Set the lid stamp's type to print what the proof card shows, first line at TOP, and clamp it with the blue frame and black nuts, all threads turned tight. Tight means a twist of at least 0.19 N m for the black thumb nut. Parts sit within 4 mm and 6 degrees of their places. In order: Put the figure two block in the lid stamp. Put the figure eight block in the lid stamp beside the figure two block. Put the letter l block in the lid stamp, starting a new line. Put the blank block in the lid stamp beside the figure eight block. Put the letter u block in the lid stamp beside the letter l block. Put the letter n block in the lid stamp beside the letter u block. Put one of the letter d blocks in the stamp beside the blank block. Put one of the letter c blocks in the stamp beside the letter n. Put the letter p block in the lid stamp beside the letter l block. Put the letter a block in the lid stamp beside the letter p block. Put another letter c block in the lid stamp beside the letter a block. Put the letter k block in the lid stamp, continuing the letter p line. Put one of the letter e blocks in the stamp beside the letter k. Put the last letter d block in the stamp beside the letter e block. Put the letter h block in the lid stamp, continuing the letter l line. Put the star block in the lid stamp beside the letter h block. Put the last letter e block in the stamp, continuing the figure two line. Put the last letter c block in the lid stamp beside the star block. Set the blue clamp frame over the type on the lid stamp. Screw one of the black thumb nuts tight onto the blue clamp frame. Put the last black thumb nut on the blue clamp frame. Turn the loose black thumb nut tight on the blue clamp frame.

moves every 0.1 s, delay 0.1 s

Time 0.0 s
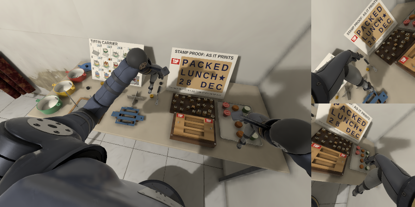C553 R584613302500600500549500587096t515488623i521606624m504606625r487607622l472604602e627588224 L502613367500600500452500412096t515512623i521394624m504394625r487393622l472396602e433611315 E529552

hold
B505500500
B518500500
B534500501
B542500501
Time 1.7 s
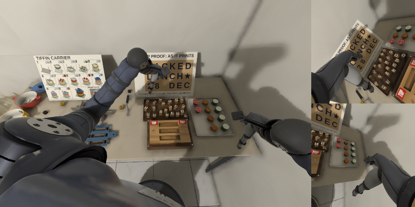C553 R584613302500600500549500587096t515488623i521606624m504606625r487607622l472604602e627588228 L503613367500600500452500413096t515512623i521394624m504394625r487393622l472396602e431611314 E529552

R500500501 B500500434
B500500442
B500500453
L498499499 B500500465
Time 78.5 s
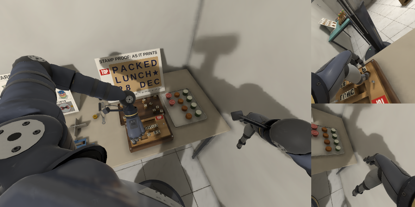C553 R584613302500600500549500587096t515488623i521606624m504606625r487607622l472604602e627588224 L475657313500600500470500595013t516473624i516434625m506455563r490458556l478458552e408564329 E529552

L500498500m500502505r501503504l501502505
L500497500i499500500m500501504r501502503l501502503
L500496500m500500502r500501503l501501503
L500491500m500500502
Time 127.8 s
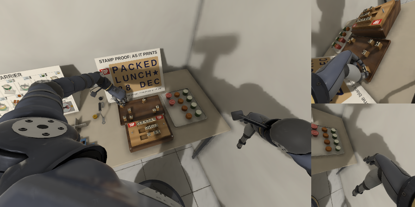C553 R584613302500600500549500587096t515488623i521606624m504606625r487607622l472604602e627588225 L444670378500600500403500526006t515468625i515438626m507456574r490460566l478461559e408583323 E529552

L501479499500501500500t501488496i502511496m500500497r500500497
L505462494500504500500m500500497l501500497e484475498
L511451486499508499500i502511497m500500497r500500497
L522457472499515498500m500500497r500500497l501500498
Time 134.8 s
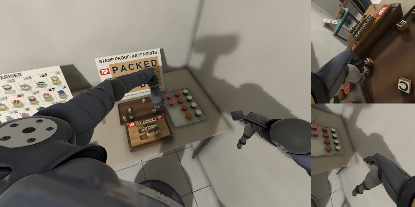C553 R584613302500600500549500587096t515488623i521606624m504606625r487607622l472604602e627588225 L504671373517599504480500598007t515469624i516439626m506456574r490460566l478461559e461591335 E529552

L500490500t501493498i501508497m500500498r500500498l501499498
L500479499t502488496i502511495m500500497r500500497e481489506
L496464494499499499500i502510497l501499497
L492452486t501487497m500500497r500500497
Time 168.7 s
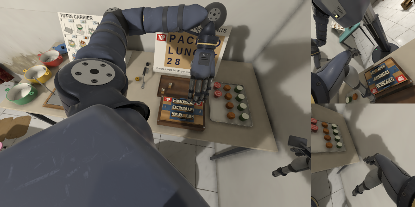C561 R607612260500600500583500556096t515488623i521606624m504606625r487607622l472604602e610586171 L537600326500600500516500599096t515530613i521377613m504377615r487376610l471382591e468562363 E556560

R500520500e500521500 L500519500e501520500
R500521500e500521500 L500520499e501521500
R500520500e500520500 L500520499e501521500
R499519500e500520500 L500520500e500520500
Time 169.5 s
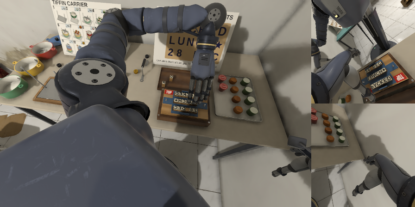C561 R607612260500600500583500556096t515488623i521606624m504606625r487607622l472604602e610587171 L537600326500600500516500599096t515530613i521377613m504377615r487376610l471382591e469562363 E556560

R500516500e502519501 L500516500e501519500
R500510500e502515502 L500511500e501516500
R500504500
hold
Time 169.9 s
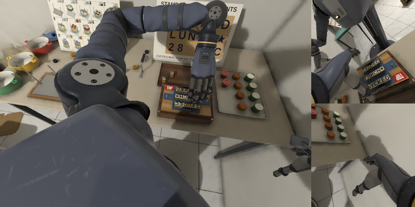C561 R607611260500600500583500556096t515488623i521606624m504606625r487607622l472604602e611586171 L537598326500600500516500599096t515530613i521377613m504377615r487376610l471382591e469561363 E556560

hold
hold
hold
hold
Lt500498502i499502502m500507502r500502501
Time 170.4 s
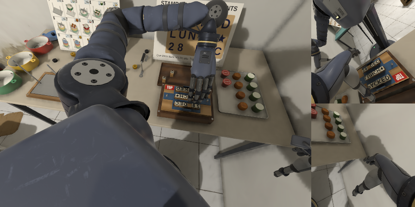C561 R607611260500600500583500556096t515488623i521606624m504606625r487607622l472604602e611586171 L537598326500600500516500599096t515530613i521377613m504377615r487376610l471382591e469562363 E556560

Lt500493505i496508506m500532503r500524507l500506505
Lt501488508i495513509m501567484r500564496l503537515
Lt501486508i495515508m502567465r502575470l506570499
Lt500489506m502543460r503555454l507570466
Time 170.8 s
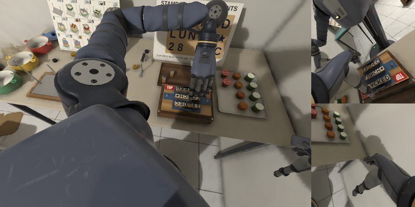C561 R607611260500600500583500556096t515488623i521606624m504606625r487607622l472604602e611586171 L537598326500600500516500599096t515521619i517386620m505429610r487423614l473405605e469562363 E556560

Lm501515474r502522461l505539454
Lr501505484l502510471
Lm500501496
Lr500500498l501500498
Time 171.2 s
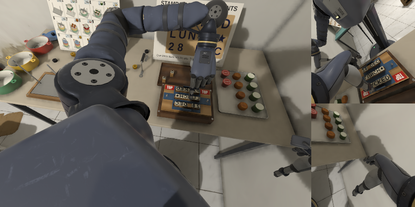C561 R607611260500600500583500556096t515488623i521606624m504606625r487607622l472604602e611586171 L537598326500600500516500599072t515512623i515394623m506456575r490460570l479462563e469562363 E556560

Lr500500498
Lr500500498l500500498
Lr500500498l500500498
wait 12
L486501507500490500500t500492502i500508502
L470503516500480500500t500482502i500518502
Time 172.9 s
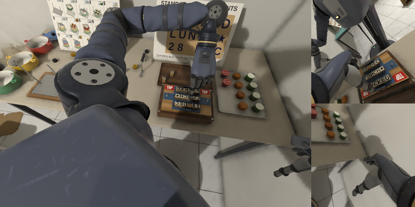C561 R607611260500600500583500556096t515488623i521606624m504606625r487607622l472604602e610586171 L535598327500600500511500599070t515511623i515396624m506456574r490460567l479461560e464561363 E556560

L455504523500471500500
L448504527500465500500t500488500i500512500
L446504529500462500500t500490500i500511500
L446505529500462500500t500488500i500512500e424460451
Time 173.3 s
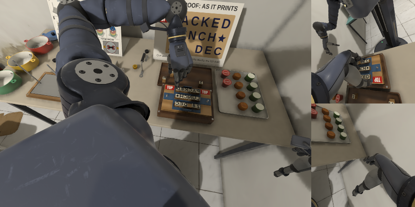C561 R608611259500600500583500556096t515488623i521606624m504606625r487607622l472604602e611586171 L517600337500600500469500595044t515494625i515413625m506456574r490460567l479461560e440553356 E556560

L445505529500462500500t500488500i500512500e437461445
L445505530500462500500t500490500i500505500
L444505530500462500500t500493500i500505500
L445505530500462500500t500498499i500506499r500499499l500500499
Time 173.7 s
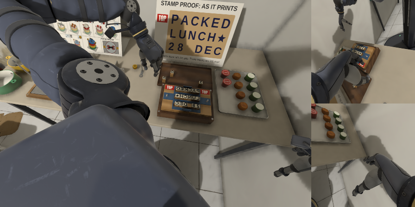C561 R607611260500600500583500556096t515488623i521606624m504606625r487607622l472604602e611586171 L494602349500600500423500563025t515481625i515425626m506456574r490460567l479461560e412537334 E556560

L445505530501462501500t500499500i500503500
L445505530500462501500t500495499i500506499m500500499
L445505529500463500500t501487498i501511498m500500497r500500497l500499498
L445505529501463500500t499500500i500499500m500500501r500501500l500500501
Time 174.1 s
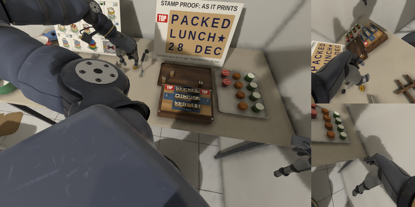C561 R607611260500600500583500556096t515488623i521606624m504606625r487607622l472604602e611586171 L470604362500600500401500511018t515476624i515431625m506456574r490460566l479461559e401528313 E556560

L445505529500462501500t499504501m500500501r500500501
L446504529500462501500t499507501m500500502
L446505530500462500500
L446505530501462500500e503488494
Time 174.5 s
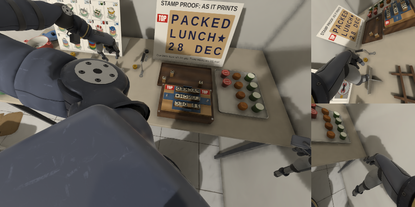C561 R607611260500600500583500556096t515488623i521606624m504606625r487607622l472604602e611586171 L446606375500600500410500456020t515477624i515429625m506456574r490460566l478461560e398525300 E556560

L445505529500462501500
L445504528500462501500
L445504526500462500500e506489507
L444504524501463501500e508488512
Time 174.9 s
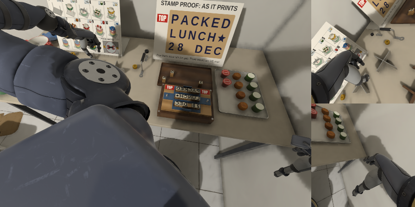C561 R607611260500600500583500556096t515488623i521606624m504606625r487607622l472604602e611586171 L422608387500600500448500414020t515478624i515429625m506456574r490460566l478461560e400520299 E556560

L443504522501463501500e511486518
L442503519500462500500e515485524
L442502516500462500500e518486529
L441501514500462501500e521488534
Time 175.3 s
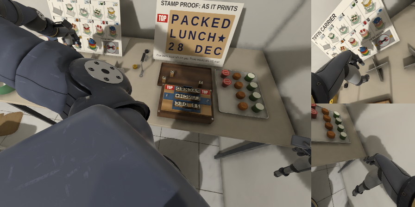C561 R607610260500600500583500556096t515488623i521606624m504606625r487607622l472604602e611586171 L393609396501600500509500400020t515478624i515429625m506456574r490460566l478461560e406514309 E556560

L440501512500462501500e522493539
L440502511500462500500e521502541
L440504510499461500500e518513540
L441509510499462500500e512528538
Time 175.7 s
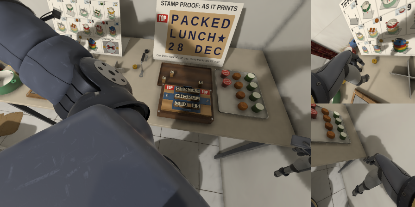C561 R607611260500600500583500556096t515488623i521606624m504606625r487607622l472604602e611586171 L367609400501600501562500421020t515478624i515429625m506456574r490460566l478461560e413515324 E556560

L445521508499465501500e507544536
L454534507500470501500e502558531
L471538506500481501500e500556522
L488535505500491501500e501543513
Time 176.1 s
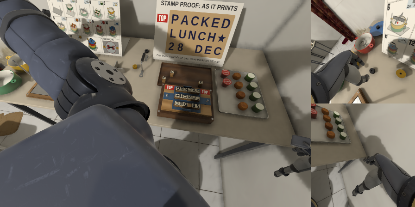C561 R607611260500600500583500556096t515488623i521606624m504606625r487607622l472604602e611586171 L348618403500600501588500452020t515478624i515429625m506456574r490460566l478461560e414531334 E556560

L498523503499496501500e503526507
hold
hold
hold
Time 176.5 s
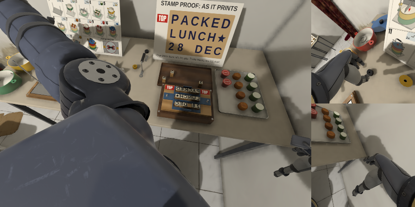C561 R607611260500600500583500556096t515488623i521606624m504606625r487607622l472604602e611586171 L346626404500600501590501457020t515478624i515429625m506456574r490460566l478461560e414543337 E556560

hold
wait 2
L501501500
hold
hold
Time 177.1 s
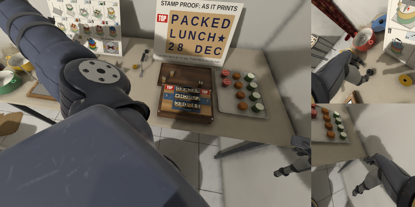C561 R607611260500600500583500556096t515488623i521606624m504606625r487607622l472604602e611586171 L346626404500600500590500457020t515478624i515429625m506456574r490460566l478461560e414543337 E556560

hold
L501502498
L502505497
L502509498
L501512500e496511497
